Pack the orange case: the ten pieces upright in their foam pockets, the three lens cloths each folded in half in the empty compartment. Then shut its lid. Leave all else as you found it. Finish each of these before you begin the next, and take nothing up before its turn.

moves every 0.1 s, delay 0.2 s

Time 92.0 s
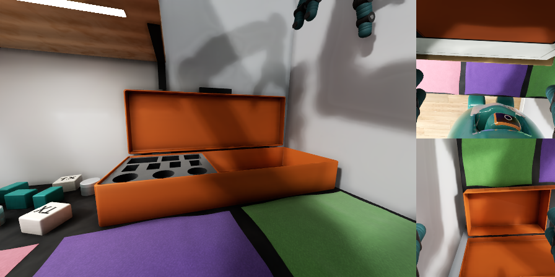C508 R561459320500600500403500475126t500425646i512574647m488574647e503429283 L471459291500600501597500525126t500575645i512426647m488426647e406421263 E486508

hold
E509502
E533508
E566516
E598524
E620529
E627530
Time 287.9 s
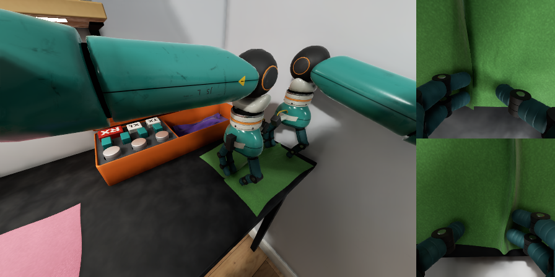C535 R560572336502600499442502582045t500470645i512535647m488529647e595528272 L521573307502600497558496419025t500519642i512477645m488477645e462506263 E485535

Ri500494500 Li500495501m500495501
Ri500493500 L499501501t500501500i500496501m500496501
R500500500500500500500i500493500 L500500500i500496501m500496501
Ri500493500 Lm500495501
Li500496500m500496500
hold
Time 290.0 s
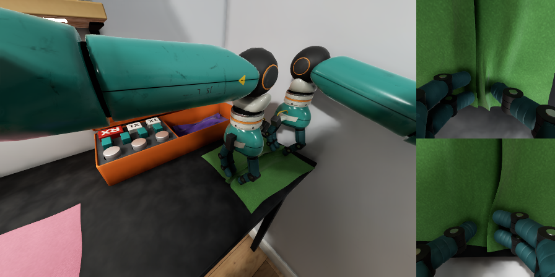C535 R560572336502600499442502582015t500483645i512514647m488515647e595528272 L521572307502600497558497419016t500513646i512476647m488482647e462506263 E485535

Rt500504500i500495500m500495500 Lt500494500m500505500
Rt500504500i500495500m500495500 Lt500494500m500506500
Rt500504500i500495500m500494500 Lt500494500
Rt500504500i500495500m500494500 Lt500499499i500501500m500502499
Rt500504500i500495500m500494499 Lt500493497i500506499m500507498
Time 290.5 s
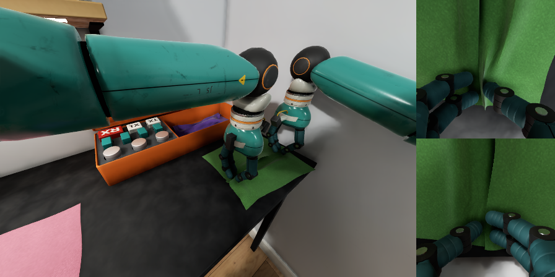C535 R560572336502600499442502582003t500489645i512507647m488511647e595528272 L521572307502600497558497419005t500504646i512478647m488486648e462505264 E485535

Rt500504500i500495500m500498499 Lt500488493i500511497m500512495
Rt500504500 Lt500484491i500514496m500515494
Rt500505500 Lt500488493
R500501501t500505500 L499501502
R499501502t500503499i500496499m500498500
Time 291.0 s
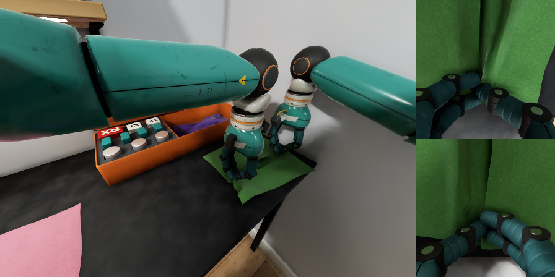C535 R560572336502600499442502582000t500494646i512503647m488508647e595528272 L521573307502600497558496419000t500499643i512486645m488490646e462506263 E485535

R499501502t500508495i500491496m500493497 L499500502
R499501503t500514492i500487494m500488495 L498500503
R498501503t500516491i500486493m500488495 L498500503
L498500502
R499500502m500491496 L499500502
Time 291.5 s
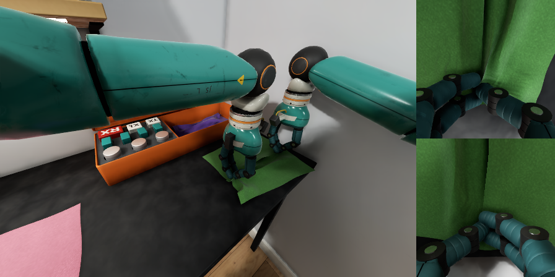C535 R560572337503600499442502582000t500497645i512501647m488503645e594528273 L521573308502600497558496419000t500499643i512486645m488490646e462505264 E485535

R498500503 L499500502
L499500502
R499501502 L498500502
R499501502 L499500502
L499501502
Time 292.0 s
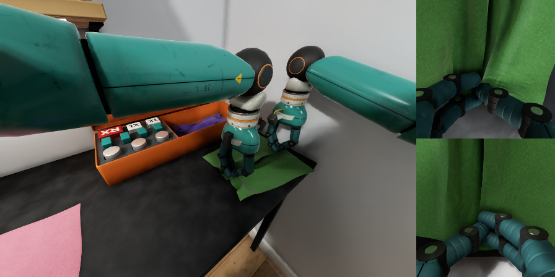C535 R559572338502600499442502582000t500497645i512500647m488503645e593527273 L520572309502600497558496419000t500499643i512486645m488490646e462505264 E485535

R499501501 L499501501
R498500502 L499500501
R498500502 L498500502
hold
R499500501
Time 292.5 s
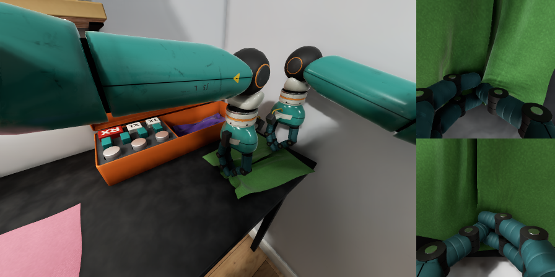C535 R558572339503600499442502582000t500497645i512500647m488503645e593527274 L519573310502600497558496419000t500499643i512486645m488490646e462505264 E485535

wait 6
R501501500
hold
R501501499
hold
hold
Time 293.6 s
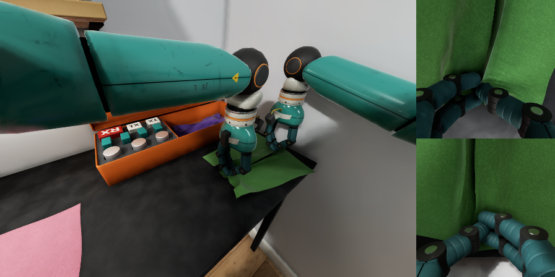C535 R558572339502600499442502582000t500497645i512500647m488503645e592527274 L519573310502600497558496419000t500499643i512486645m488490646e462505264 E485535

hold
hold
hold
hold
hold
L500500501
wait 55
R500498500 L500498500
R500496500 L500495499
R500494501 L502494498
R500494501 L503495496
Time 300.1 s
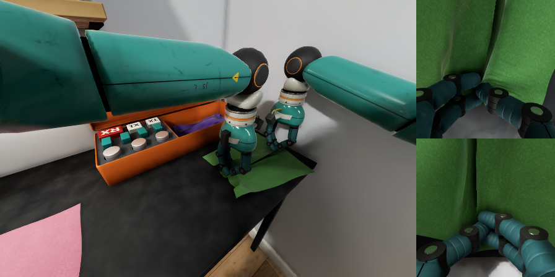C535 R558572339503600499442503582000t500497645i512500647m488503645e593527274 L519572310502600497558496419000t500499643i512486645m488490646e461504264 E485535

L505497492
R500499500t500503498i500500498m500499500 L506500490
Rt500501499i500502499m500502500 L507501489
Rt500499500i500503500m500503501 L507500489
Rt500501499i500500499m500501500 L506500489
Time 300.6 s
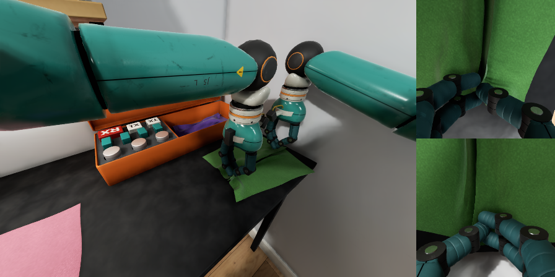C535 R558570339502600499442502582000t500496645i512502647m488503646e593526275 L521570307502600497558496419000t500499643i512487645m488490646e461505264 E485535

Rm500499500 L506501489
L506501489
L506500489
L506500489
L506500490
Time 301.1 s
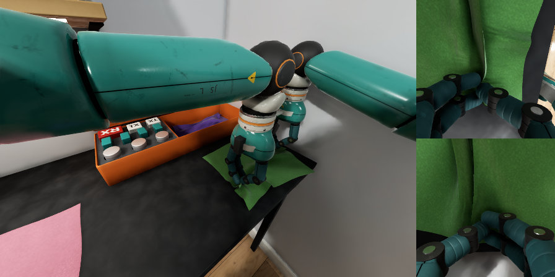C535 R558570339502600499442502582000t500496644i512504646m488505646e593526275 L525570301502600497558496419000t500499643i512486645m488490646e461506263 E485535

L504500493
hold
hold
hold
hold
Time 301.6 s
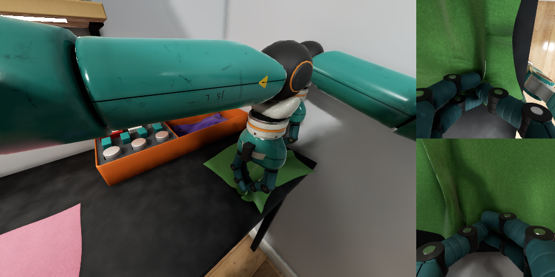C535 R558570339502600499442502582000t500496644i512504646m488505646e593526275 L527570297502600497558496419000t500499643i512486645m488490646e461507263 E485535

hold
Rt500496501i500504501m500504501 Lt500495497i500502499m500506498
Rt500475505i500525505m500525505 Lt500522505i500483503m500484503
Rt500456504i500547503m500547502 Lt500547506i500462503m500464504
Rt500448499i500549500m500550499 Lt500560502i500459502m500456502
Ri500536496 Li500467499m500463499
Ri500519496 Lt500524496m500477497
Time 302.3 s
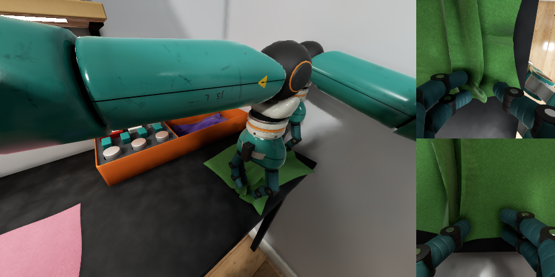C535 R558570339502600499442502582067t500458649i512541651m488542650e593526275 L527570297502600497558496419061t500538649i512457649m488462650e461507263 E485535

Lm500489497
hold
hold
Ri500501500m500501500
hold
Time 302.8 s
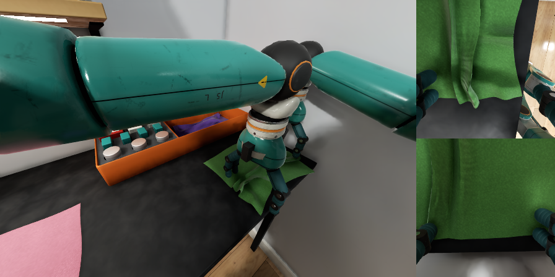C535 R558570339502600499442502582105t500438645i512560647m488560647e593526275 L527570297502600497558496419104t500561646i512440647m488440647e461507263 E485535

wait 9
R500498499 L500497501
R501497498e507497500 L500493502
R501496497501500501500e510495500 L499490503501500501500
R501495497502499501500e510496498 L499491505
R501496497e508496499 L498494506
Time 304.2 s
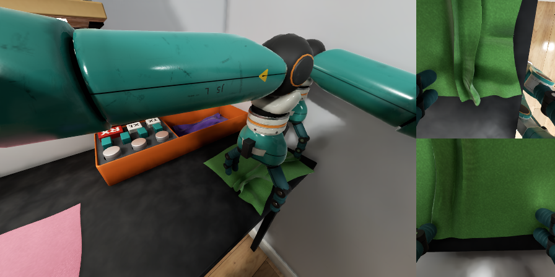C535 R559569338502600499442502582106t500438645i512561647m488561647e595525275 L526567298502600497558497419104t500561646i512440647m488440646e461506264 E485535

R501500496e507496500 L497498507
R501501496e507496500 L495500509
R502500497499500500500e506496501 L494500511
R502501496e504498500 L493501512
R502501497 L493501512499500499500
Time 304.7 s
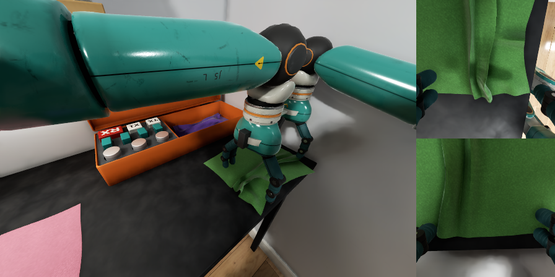C535 R559568336502600500441501581106t500438645i512561647m488561647e599523274 L524566302501600498558497419104t500561646i512440647m488440646e461504264 E485535

R501501497500500499500 L494501510
R501502498e504497501 L495501508
R501501499499500500500e504496502 L497501505
hold
R500500500
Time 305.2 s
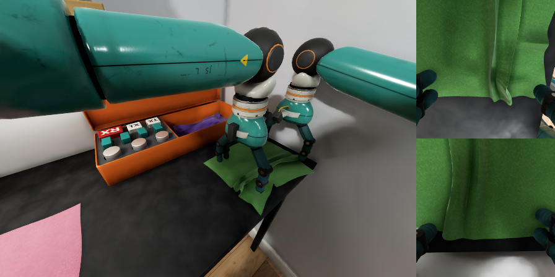C535 R560568335503600500442502581106t500438645i512561647m488561647e601522274 L521567307502600497558496419104t500561646i512440647m488440646e461503265 E485535

hold
hold
R499502500 L500503500
R498504500 L500506500
R498506500 L500509500
R498507501 L499511500501500500500
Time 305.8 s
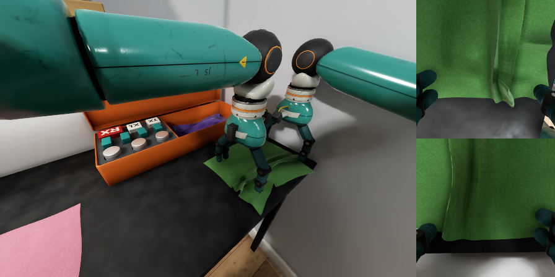C535 R560569335502600499442502581106t500438645i512561647m488561647e601522274 L521568307502600497558496419104t500561646i512440647m488440646e461503265 E485535

R498506501 L499511500
R498504501 L499508501
R498502500 L500504501
hold
R500501500
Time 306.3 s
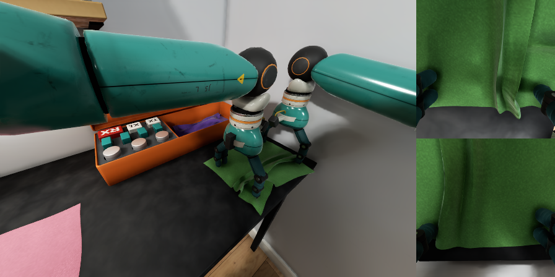C535 R559572335502600499442502581106t500438645i512561647m488560647e600523274 L521572308502600498558497419104t500561646i512440647m488440646e461505264 E485535

Li500499500
hold
R499501502 L498500503
R497501504 L496500506
R496501506m500501500 L495500507
R496501506m500502500 L495500507i500499499
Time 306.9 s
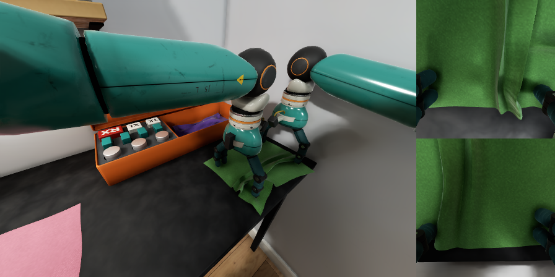C535 R558572336502600500442502581105t500438645i512559647m488559647e599523275 L520572309502600498558497419105t500562645i512440647m488439646e461504264 E485535

R496501506i500503500 L495500508
R495501506i500504499 L495500507
R495501506i500505499 L496500507
R495501506i500506499 L495500507
R495501506i500506499 L495500507
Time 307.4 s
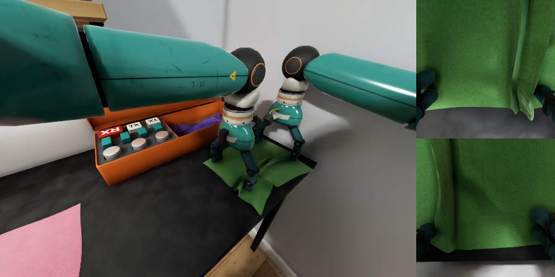C535 R556572339502600499442502581105t500438645i512558647m488561647e596522277 L518573312502600497558497419105t500562645i512439646m488440646e462503265 E485535

R496501506 L495500507i500500501
R496501506i500499500 L496500507
R496501506 L496500507500499500500
R496501506m500504499 L495500507i500501500
R496501506m500504499 L495500507
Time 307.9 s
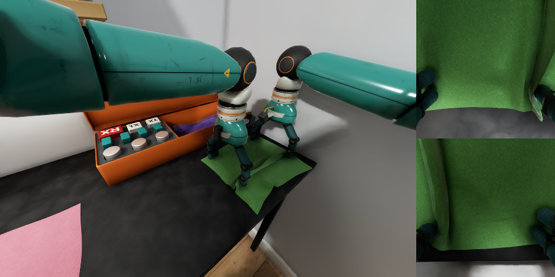C535 R554572342502600500442502581105t500438645i512562646m488558647e593521279 L515573316502600497559497419105t500562645i512439647m488440646e462502265 E485535

R495501506m500505499 L495500507
R496501505 L495500507
R498501503m500505499
Li500499500
L500500500
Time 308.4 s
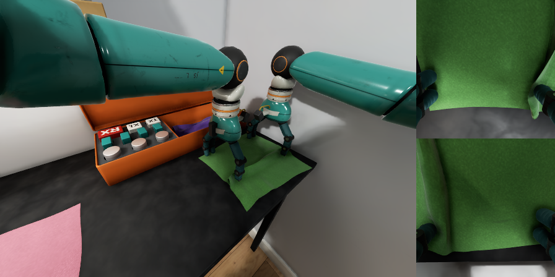C535 R552572344502600500442502581106t500438645i512561646m488561646e591520281 L513573319502600497559496419105t500562645i512440647m488440646e463500266 E485535

Rm500502500
Rm500498500
Rm500497501
L500500500501500501500t500504500i500496500m500496500
R500500500498500498500i500500501 L500500500503500502500t500512500i500488500m500487500
R500499500 L501500500505500503500t500510501m500490501e498505498
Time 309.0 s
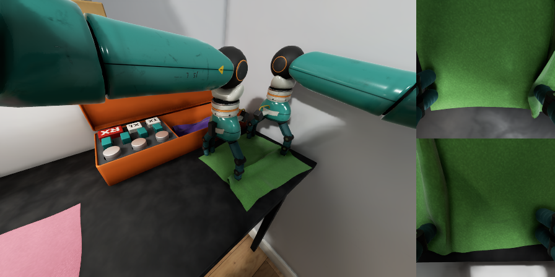C535 R552572344502600500442502581107t500438645i512561646m488562646e591520281 L513572319502600498559497419106t500562645i512438647m488439646e463500266 E485535

R500500500498500498500 L500501500503500503500i500492500m500491500
R500501500499500499500i500499500 L501501499t500504500i500497500
R499501501 L502500497
R499501502 L503501495t500503499
R499501502 L504501495
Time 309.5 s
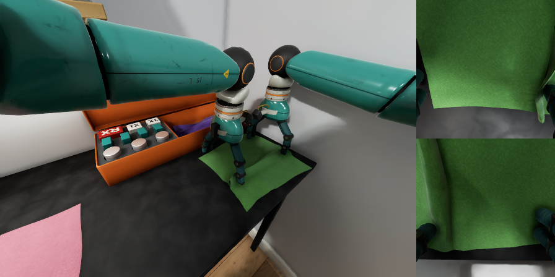C535 R552571345504600498442504581106t500437645i512561647m488561647e589519282 L513573319498600502559503419126t500574646i512426647m488426647e463502265 E485535

R499501502 L504501494
R498501502 L504501494
R498501503 L504501495
R498502503i500503500 L504501495
R498502503 L505501494
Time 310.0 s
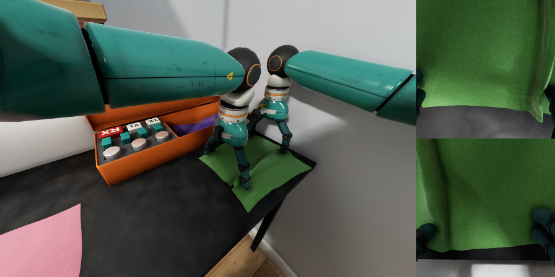C535 R551571345504600497441505581104t500437645i512558647m488560647e588519283 L515573316498600502559503419126t500575646i512426647m488426647e462503265 E485535

R498502502i500506499m500502499 L504501494
R498502503i500507499m500501499 L504501495t500502499
R498502503i500508499 L504501495
R497502503i500509498 L505501495
Ri500510498 L504500495
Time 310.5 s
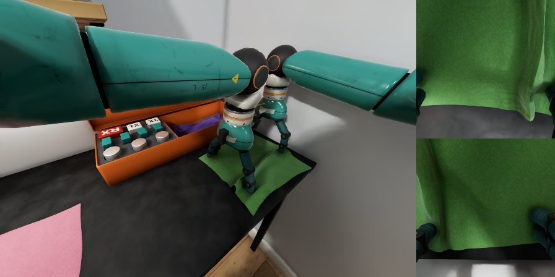C535 R551571347504600498441504581104t500438645i512556647m488561646e587519284 L517573313498600502559503419126t500576645i512426647m488426647e462504264 E485535

R498502502i500510498 L504500495
Ri500508499m500500501
R499501501
Lt500499500
Ri500498500
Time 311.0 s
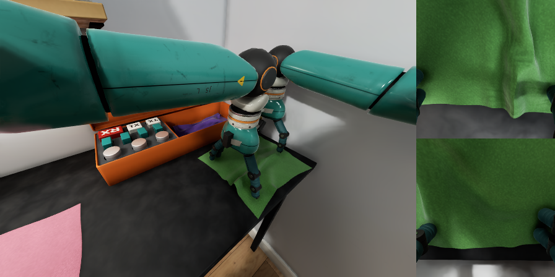C535 R550571347504600498442504581108t500438645i512566646m488560647e586518284 L519573311498600502559503419126t500576645i512426647m488426647e462504264 E485535

Ri500495501
Rt500496501i500499501m500506500
R500499500501500501500i500500501m500507500 L500500500498500498500
R500498499502500502500t500497500m500508499 L500500501495500496500
R502498496m500502499
R504499494
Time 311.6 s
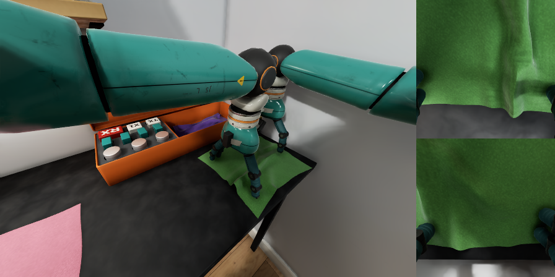C535 R550571347503600499441503581114t500434646i512565647m488565647e588519283 L519573311500600500559500419126t500575645i512426647m488426647e462504264 E485535

R506499493m500498500 L499500501
R506500492 L497500503
R506500492 L497500504
R506500492 L497500504
R505501492 L498500503
